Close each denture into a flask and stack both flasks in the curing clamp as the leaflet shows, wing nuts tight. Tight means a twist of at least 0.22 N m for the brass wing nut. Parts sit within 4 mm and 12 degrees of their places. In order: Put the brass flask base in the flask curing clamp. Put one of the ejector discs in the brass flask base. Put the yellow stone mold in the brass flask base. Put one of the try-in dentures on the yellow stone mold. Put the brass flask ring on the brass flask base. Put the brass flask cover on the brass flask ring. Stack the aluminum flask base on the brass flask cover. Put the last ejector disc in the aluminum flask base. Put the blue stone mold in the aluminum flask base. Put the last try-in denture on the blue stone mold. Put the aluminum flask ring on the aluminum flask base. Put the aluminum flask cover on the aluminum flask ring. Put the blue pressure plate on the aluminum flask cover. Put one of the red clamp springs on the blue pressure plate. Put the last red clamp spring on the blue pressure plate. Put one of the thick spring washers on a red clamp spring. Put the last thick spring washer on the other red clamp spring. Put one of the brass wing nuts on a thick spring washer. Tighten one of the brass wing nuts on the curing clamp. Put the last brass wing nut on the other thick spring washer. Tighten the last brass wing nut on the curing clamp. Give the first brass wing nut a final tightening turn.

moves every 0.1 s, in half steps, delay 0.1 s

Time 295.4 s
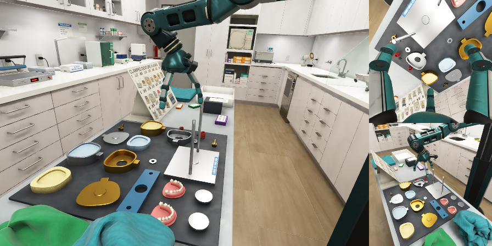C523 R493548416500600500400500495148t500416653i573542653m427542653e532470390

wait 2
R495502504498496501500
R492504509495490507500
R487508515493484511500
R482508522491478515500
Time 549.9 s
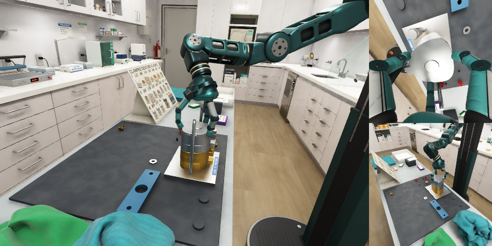C523 R512564398499600500448500586091t500446652i549528652m456525652e569503425

Ri459466484m537493491
Ri459466484m537493491
R500500500i459466484m537494491
Ri459466484m537494491
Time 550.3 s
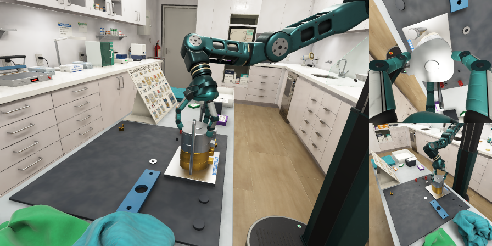C523 R512564398499600500448500586091t500446652i549528652m456525652e569503425

Ri459466484m537494491
Rt501534493i459466484m537494491
Rt501534493i459466484m537494491
Ri459465484m537494491
Rt501517498i477483496m518494498
Rt500500499i500500501m500500501
Rt500499500i501500500m499500500
Rt500499500i501501500m499501500
Rt500499501i501500500m499501500
Rt500498500i501501500m498501500
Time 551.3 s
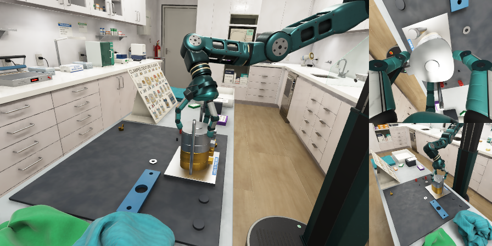C523 R512564398499600500448499586097t500443652i552530652m454527653e568503424

Rt500493500i505503500m491505500
Rt500494500i505503500m492504500
Rt500496500i503502500
Ri499500500
Rt500501500i498499500
Ri498499500
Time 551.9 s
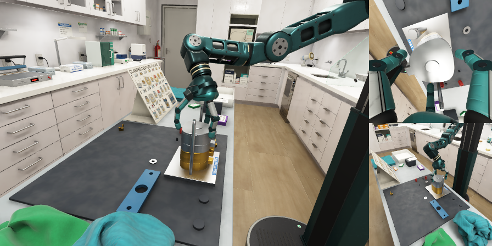C523 R512565398499600500448500586109t500438652i555532653m446531653e569503424

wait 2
R503488500500504497500
R506474498502510496500t500502500i498499500m502499500
R507462492503516495500t500504500i496498500m504498500
R508458484502520496500i496498500
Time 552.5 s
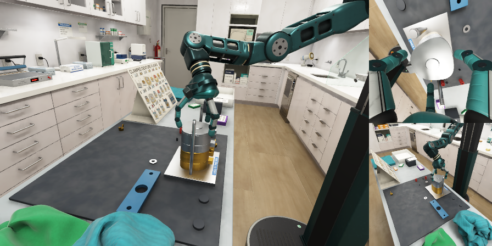C523 R513562398501600501451500587108t500438652i554531653m446531653e569503424

R506458475499526498500t500503500i496498500m504498500
R507464469498530501500t500502500i496498500m504498500
R507470464500534503500t500502500i496498500
R505474461500536503500t500502500
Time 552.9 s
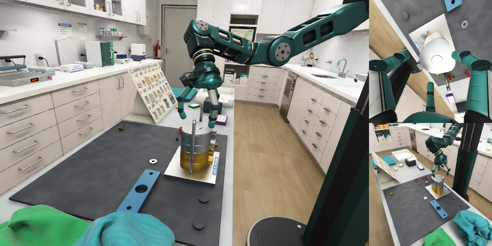C523 R514554393502600501468500595098t500442652i550529652m451528653e571507423

R505480458500536503500t500499500
R504482459500536503500t500506500i491495499m509495499
R504486459498536501500t500501500i499500500m501500500
R502486460498538501500t500506500i494497500m506496500
